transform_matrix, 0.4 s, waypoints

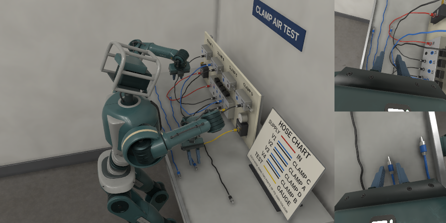R 319 -53 25, 1 -51 -86, -100 -3 1, 32. L 348 390 278, 1 51 -86, 100 -1 0, 32. Base. Camera -59 -1251 1228, 16 80 -58, 97 -23 -4
right matrix: 0.033 -0.999 0.011 0.319 -0.862 -0.034 -0.506 -0.053 0.506 0.008 -0.863 0.025; gripper: 0.032
left matrix: 0.012 1.000 0.005 0.348 0.861 -0.013 0.508 0.390 0.508 -0.002 -0.861 0.278; gripper: 0.032
base: 0.000 0.000 0.000

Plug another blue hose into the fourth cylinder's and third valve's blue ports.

right matrix: 0.033 -0.999 0.011 0.318 -0.862 -0.035 -0.505 -0.054 0.505 0.007 -0.863 0.014
left matrix: 0.012 1.000 0.005 0.347 0.861 -0.013 0.508 0.390 0.508 -0.002 -0.861 0.279
